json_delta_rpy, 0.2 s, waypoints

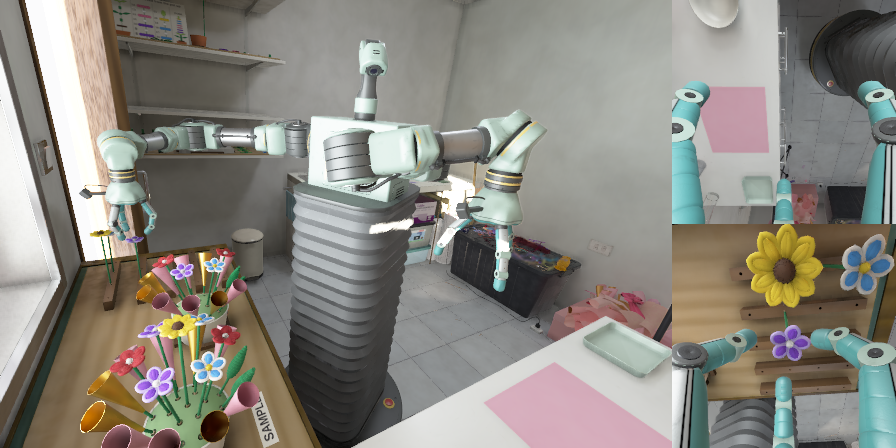R 466 -495 204, 0 0 -100, -91 -42 0, 59, tips 0 -38 147, 33 19 146, -33 19 147. L 254 400 325, 0 0 -100, 0 -100 0, 142, tips 0 82 147, 71 -41 147, -71 -41 147. Base. Camera 885 423 591, -81 -46 -36, -52 85 8

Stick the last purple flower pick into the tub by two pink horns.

{"right": {"position": {"x": 0.0, "y": 0.0, "z": -18.0}, "rotation": {"roll": 0.1, "pitch": 0.2, "yaw": 0.3}, "grip": 0.41, "thumb": {"thumb_x": 0.0, "thumb_y": 0.3, "thumb_z": -0.2}, "index": {"index_x": 0.6, "index_y": -0.4, "index_z": -0.1}, "middle": {"middle_x": 0.0, "middle_y": -0.1, "middle_z": 0.1}}, "left": {"position": {"x": 0.7, "y": 0.6, "z": -0.7}, "rotation": {"roll": -0.1, "pitch": -0.1, "yaw": 0.0}}, "base": {"forward": 0.0, "left": -0.1, "turn_left": 0.0}}
